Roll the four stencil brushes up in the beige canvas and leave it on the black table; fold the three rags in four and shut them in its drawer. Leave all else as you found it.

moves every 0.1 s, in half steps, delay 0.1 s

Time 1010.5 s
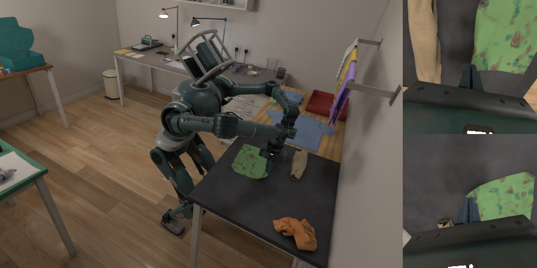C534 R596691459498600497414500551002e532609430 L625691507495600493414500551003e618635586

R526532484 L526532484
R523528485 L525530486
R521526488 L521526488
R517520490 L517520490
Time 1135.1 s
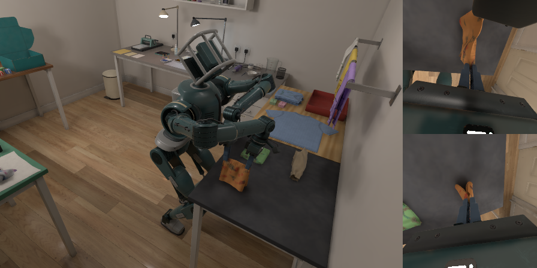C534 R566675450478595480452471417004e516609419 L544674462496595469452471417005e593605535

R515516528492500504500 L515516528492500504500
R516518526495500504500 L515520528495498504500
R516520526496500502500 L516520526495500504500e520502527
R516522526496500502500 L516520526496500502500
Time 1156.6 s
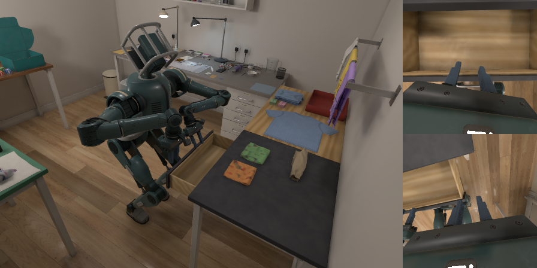C534 R481671453500600500450500414030e411621427 L514704524539589478439507421040e545655589

L519506491489478505500
L515504493490482503500
L511504495493486503500
L507502497
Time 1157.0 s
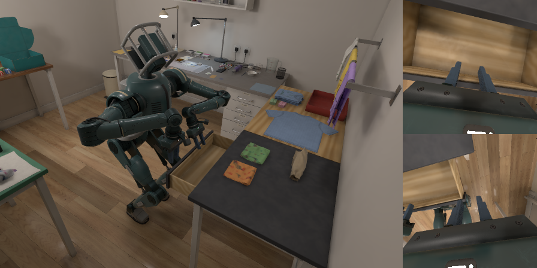C534 R481671453500600500450500414030e411620427 L517705523539589478449501414040e545657591

hold
hold
hold
R508482503503508502500
R517462507508516506500
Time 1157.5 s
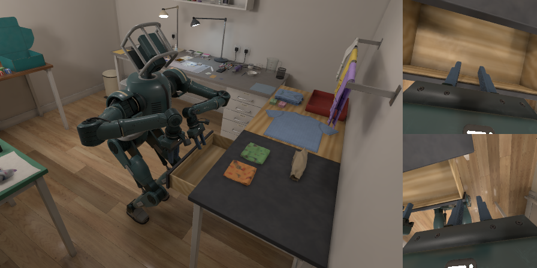C534 R483669453499600502446501416030e412620427 L517705523540589478449501414040e545657591

R525446513511522508500
R528438515512526511500
R532432518512530511500
R533434519513530509500
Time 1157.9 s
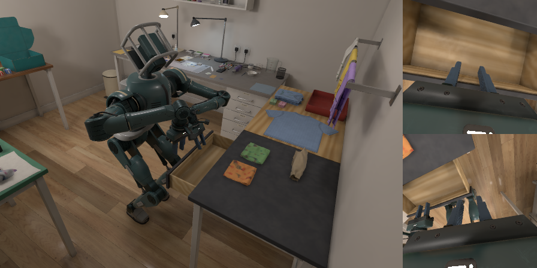C534 R488657456493599510432503427030e421614429 L517705523540589478449501414040e545657591

R532436521513528509500
R530438519512528511500e539464521
R531438522513530512500
R532440523515530511500
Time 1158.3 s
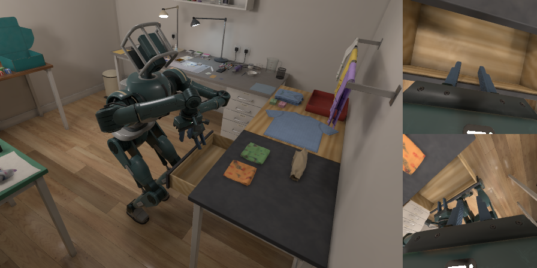C534 R496641461488596524415503447030e430606434 L517705523540589478449501414040e545657591

R532442523513530509500
R532442523513530509500
R534444525514528508500
R533446526517526507500
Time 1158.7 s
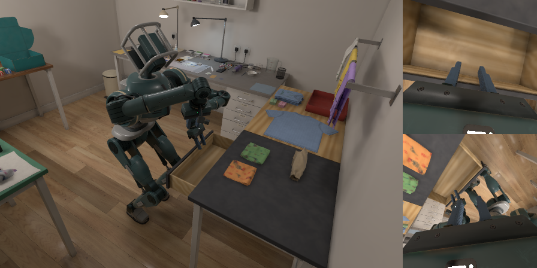C534 R503630466488593534407501464030e438602439 L517705523540589478449501414040e545657591

R533446529519526504500
R533448529520526500500
R533448529521528498500
R535450530522528501500
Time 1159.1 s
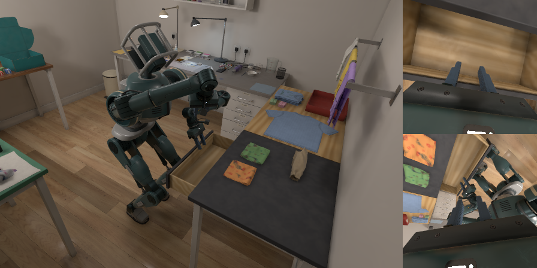C534 R510618472496587550401504485030e443599442 L517705523540589478449501414040e545657591

R535452533522526501500
R534452535521526498500
R534452535521526498500
R537452534522526501500
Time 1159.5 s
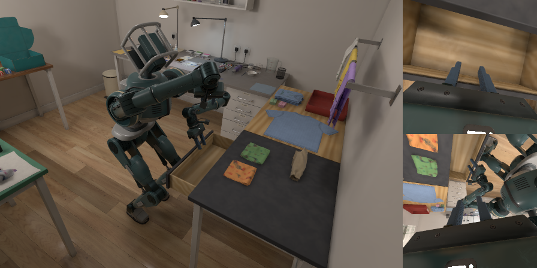C534 R518608479507578563400505506030e446597445 L517705523540589478449501414040e545657591

R538456537522526501500
R536456538521526498500
R532460535520524500500
R529466531517522500500e499488509
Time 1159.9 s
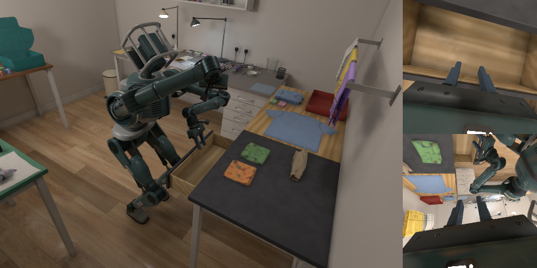C534 R527597488521566572404501527030e448596448 L517705523540589478449501414040e545657591

R524474525513518499500
R516480519510512500500
R509490509506506499500
R503498502
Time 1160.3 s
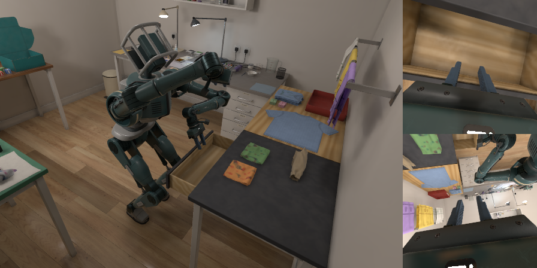C534 R530594492527562574406500535030e448594449 L517705523540589478449501414040e545657591

hold
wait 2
R500500500
R496506492497496500500
R489520477490492500500
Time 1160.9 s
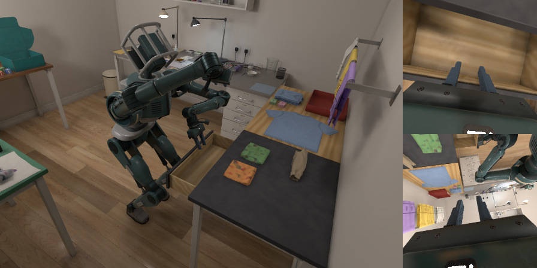C534 R530594491527562574406500534030e448594449 L517705523540589478449501414040e545657591

R481534462483486500500
R476542448477480501500
R472546443474478501500
R472548443473476503500
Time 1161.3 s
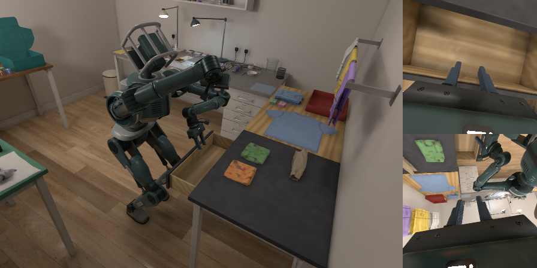C534 R524603481517573566402504520030e447596447 L517705523540589478449501414040e545657591

R472546443473476503500
R474542447474476501500
R473540449473476500500
R473538449472478502500
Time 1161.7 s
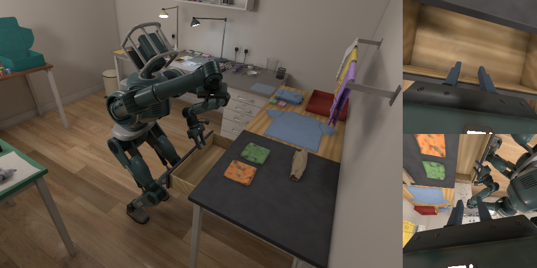C534 R518612469505585552400505501030e447597446 L517705523540589478449501414040e545657591

R475534450472478502500
R476532451474476501500
R475528452474476501500
R477524454474476501500e487488501
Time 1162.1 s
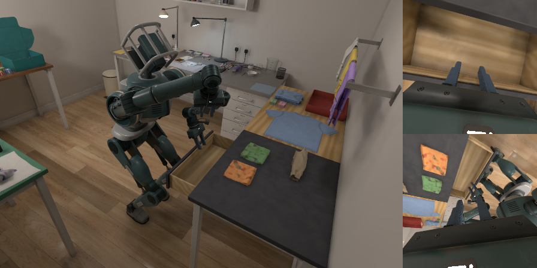C534 R513619459497593537401503485030e446597445 L517705523540589478449501414040e545657591

R477520456480474500500e485484504
R478518459490470500500e487492501
R479518460497466500500e491496499
R479516460498464499500e494500495
